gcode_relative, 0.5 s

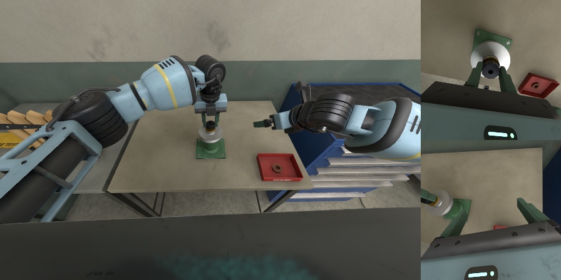R 508 -243 205, 67 20 -72, 28 -96 0, 110. L 540 -20 169, 0 -1 -100, 3 -100 1, 36. Base. Head -2 50. Camera 128 -4 559, 64 -2 -77, -4 -100 0

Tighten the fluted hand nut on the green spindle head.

T1 G91 G1 X0.0 Y0.0 Z0.0 A0.0 B0.0 C0.0 S110.0
T2 G91 G1 X0.0 Y-0.4 Z-0.2 A0.4 B-0.2 C-62.5 S24.2
